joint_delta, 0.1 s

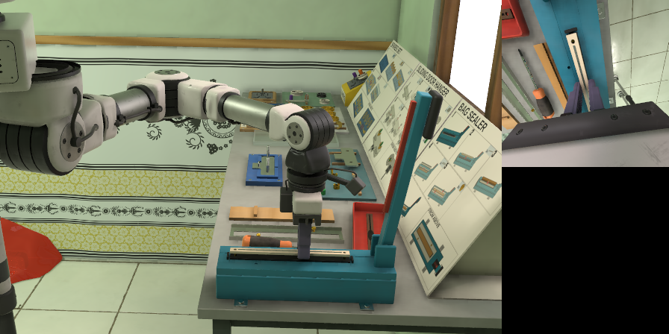R joints -56 88 90 120 92 91 -46, 661 -29 904, 0 0 -100, -30 -95 0, 13. Torso joints 656. Base. Camera 311 -921 1423, 25 90 -36, 96 -27 1

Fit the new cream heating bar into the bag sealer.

R500496507500507496500496 B500500500
